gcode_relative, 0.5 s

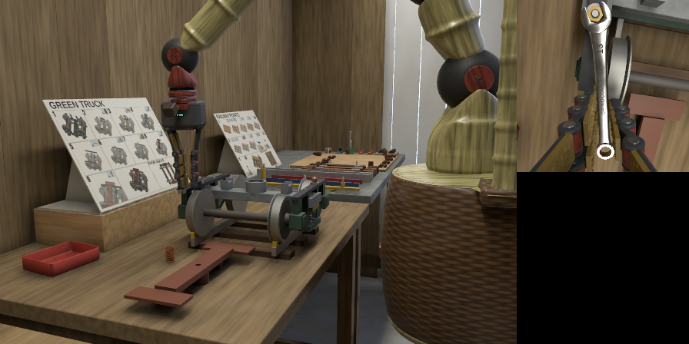R 625 130 170, -2 -3 -100, -98 -21 2, 12. Base. Camera 62 1103 364, 37 -92 -16, -93 -37 -1

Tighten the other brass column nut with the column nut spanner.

G91 G1 X52.3 Y-6.1 Z-0.2 A0.4 B-0.1 C-30.8 S0.0
